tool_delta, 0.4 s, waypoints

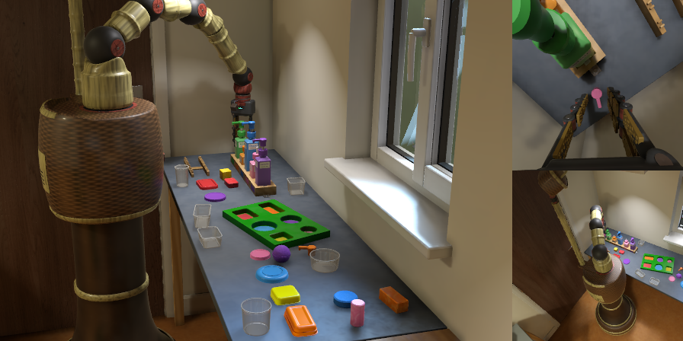R -56 790 2743, 0 100 0, -92 0 38, 41. Camera 1633, 0 32 95, 100 0 0

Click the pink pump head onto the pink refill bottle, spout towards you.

R500498533500499503500
